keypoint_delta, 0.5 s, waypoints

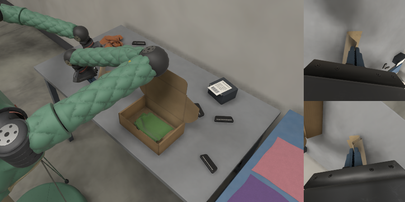R -296 949 1041, 43 90 1, -90 43 -2, 3. L -301 949 1259, 43 90 0, 90 -43 2, 3. Base. Camera 1052, 0 72 70, 100 -1 0

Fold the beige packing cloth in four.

R455538499520486502514494502 L456537499519488501513495501 B500500500
